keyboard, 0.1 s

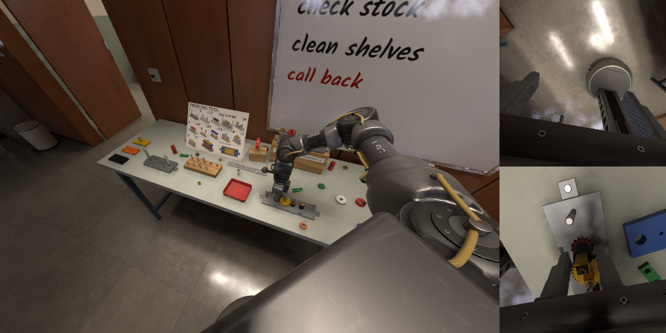R 138 695 475, 0 100 0, 36 0 93, 33. L -573 283 86, 0 100 0, 88 0 47, 110. Base. Head -28 46. Camera 752, 0 72 70, 100 0 0

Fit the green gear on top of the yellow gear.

R> d3 r21 w1 e1
